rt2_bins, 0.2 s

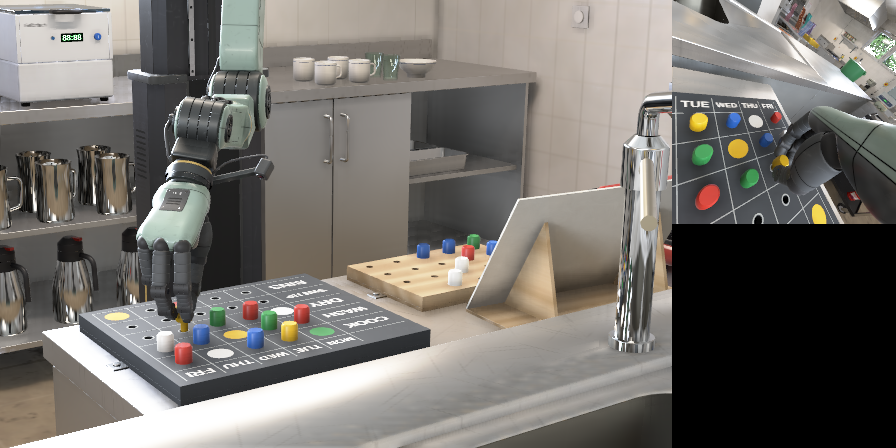R 552 -381 37, 2 -1 -100, 64 -77 2, 12, tips 19 42 148, 31 73 149, 8 72 149, -14 51 68. Camera 1855 -1032 511, -80 55 -24, 57 82 1

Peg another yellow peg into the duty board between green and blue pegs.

0 128 128 126 128 128 128 255 128 128 128 128 128 128 128 128 128 128 128 128
